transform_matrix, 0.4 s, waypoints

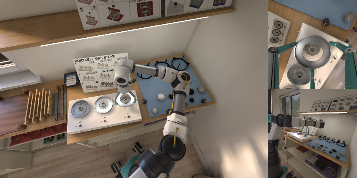R 481 -254 923, 0 0 -100, -83 56 0, 134, tips 0 -72 200, 64 37 200, -64 38 200. Base. Head -39 60. Camera 132 -51 1766, 38 -31 -87, -63 -77 0
matrix: -0.565 -0.825 0.001 0.481 -0.825 0.565 -0.004 -0.254 0.003 -0.003 -1.000 0.923; gripper: 0.134; thumb: 0.000 -0.072 0.200; index: 0.064 0.037 0.200; middle: -0.064 0.038 0.200
base: 0.000 0.000 0.000
head: -0.688 1.051

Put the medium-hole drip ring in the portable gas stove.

matrix: -0.565 -0.825 0.001 0.481 -0.825 0.565 -0.003 -0.254 0.002 -0.003 -1.000 0.898; gripper: 0.119; thumb: 0.000 -0.050 0.201; index: 0.034 0.021 0.201; middle: -0.034 0.021 0.201
base: 0.000 0.000 0.001
